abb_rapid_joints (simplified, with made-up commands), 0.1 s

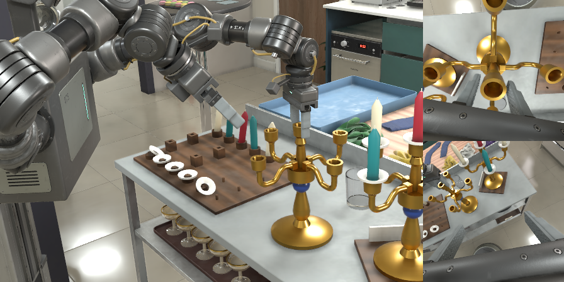R joints 146 55 -104 121 -69 18 144, 497 -277 525, 55 30 -78, 39 -92 -8, 110. L joints 111 -9 -137 38 -75 52 155, 675 117 315, 0 0 -100, -34 94 0, 49. Torso joints 921. Camera 541 -1300 889, -6 92 -39, 100 4 -7
T_ROB_R: MoveAbsJ [145.6,54.6,-104.3,121.4,-69.3,17.8,144.1], v10, fine, tool0;
T_ROB_R: g_MoveTo 110.0;
T_ROB_L: MoveAbsJ [110.9,-8.7,-137.2,37.6,-74.8,51.6,154.6], v10, fine, tool0;
T_ROB_L: g_MoveTo 48.5;
Set_torso [921.5];

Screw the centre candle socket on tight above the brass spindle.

T_ROB_L: MoveAbsJ [110.8,-9.0,-137.9,37.2,-74.6,52.3,154.4], v30, fine, tool0;
T_ROB_L: g_MoveTo 36.5;
